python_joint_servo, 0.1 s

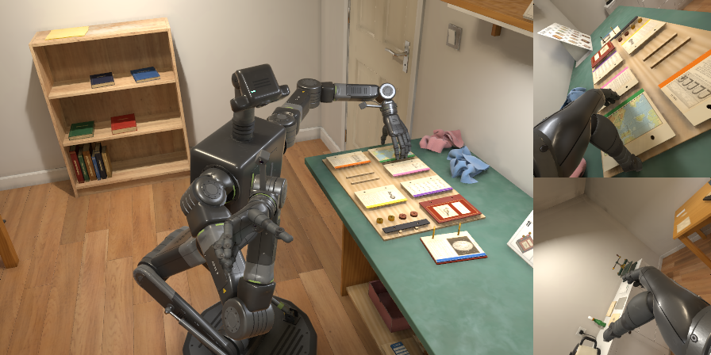R joints 60 33 -3 137 128 113 -84, 380 -479 391, 78 -62 4, -62 -78 0, 96, tips 15 -12 123, 21 106 124, 4 106 125, -13 107 122, -28 104 102. L joints 93 102 -90 72 131 -77 -83, 321 630 32, 1 -1 -100, -69 72 -1, 96, tips 15 20 119, 21 -113 120, 4 -114 121, -13 -115 117, -28 -111 97. Torso joints 180. Base. Camera 758 -1066 955, -44 74 -51, 88 48 -6
right.servo_j([1.054, 0.570, -0.050, 2.391, 2.226, 1.971, -1.467])
right.gripper.move(0.096)
right.move_thumb(0.015, -0.012, 0.123)
right.move_index(0.021, 0.106, 0.124)
right.move_middle(0.004, 0.106, 0.125)
right.move_ring(-0.013, 0.107, 0.122)
right.move_little(-0.028, 0.104, 0.102)
left.servo_j([1.629, 1.782, -1.575, 1.256, 2.283, -1.353, -1.447])
left.gripper.move(0.096)
left.move_thumb(0.015, 0.020, 0.119)
left.move_index(0.021, -0.113, 0.120)
left.move_middle(0.004, -0.114, 0.121)
left.move_ring(-0.013, -0.115, 0.117)
left.move_little(-0.028, -0.111, 0.097)
torso.move(0.180)
base.move(0.000, 0.000, 0.000)

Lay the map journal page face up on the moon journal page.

left.servo_j([1.620, 1.781, -1.607, 1.256, 2.304, -1.321, -1.473])
left.move_ring(-0.013, -0.114, 0.118)
left.move_little(-0.029, -0.112, 0.096)
